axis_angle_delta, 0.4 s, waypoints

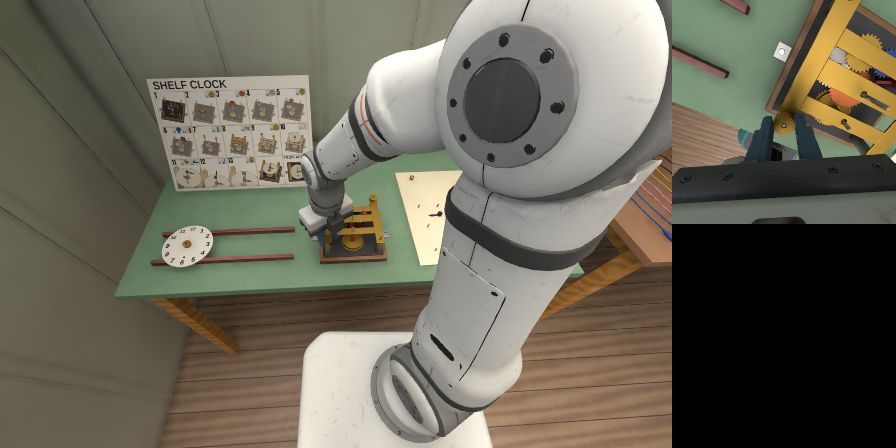R 367 172 84, 1 0 -100, 56 -83 1, 24. Camera -2 150 625, 60 0 -80, 0 -100 0

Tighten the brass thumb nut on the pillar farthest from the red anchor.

position: 0.0 0.0 0.0; rotation: -0.03 0.04 -1.00 0.4; gripper: 1.6
